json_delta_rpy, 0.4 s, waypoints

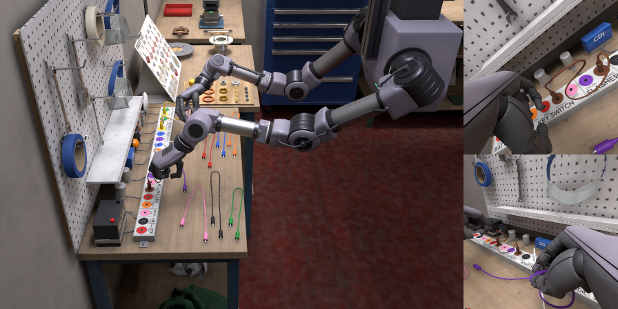R 664 -198 125, -2 64 -77, 95 25 18, 3, tips 15 38 124, 21 56 125, 5 56 125, -12 43 56, -28 40 51. L 718 115 87, 0 1 -100, -100 -5 0, 10, tips 15 -29 108, 22 -64 110, 5 -43 74, -11 -40 66, -27 -38 59. Base. Camera 547 1330 1000, -2 -83 -56, -100 3 0

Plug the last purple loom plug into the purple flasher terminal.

{"right": {"position": {"x": -0.4, "y": -1.4, "z": -0.2}, "rotation": {"roll": -0.1, "pitch": 0.0, "yaw": 0.0}, "grip": 0.00, "thumb": {"thumb_x": 2.2, "thumb_y": 19.3, "thumb_z": -7.4}, "index": {"index_x": -1.0, "index_y": -10.4, "index_z": -4.1}, "middle": {"middle_x": 0.0, "middle_y": -8.6, "middle_z": -3.9}, "ring": {"ring_x": 0.2, "ring_y": -0.6, "ring_z": 0.2}, "little": {"little_x": 0.4, "little_y": -0.7, "little_z": 0.7}}, "left": {"position": {"x": -0.8, "y": -2.4, "z": 0.0}, "rotation": {"roll": -0.1, "pitch": 0.0, "yaw": 0.0}, "thumb": {"thumb_x": 0.0, "thumb_y": 0.6, "thumb_z": 0.2}, "index": {"index_x": 0.3, "index_y": 0.0, "index_z": 0.0}, "middle": {"middle_x": 0.0, "middle_y": -0.1, "middle_z": -0.7}, "ring": {"ring_x": -0.1, "ring_y": 0.0, "ring_z": -0.5}, "little": {"little_x": -0.3, "little_y": -0.2, "little_z": -0.5}}, "base": {"forward": -6.3, "left": -74.4, "turn_left": 4.9}}
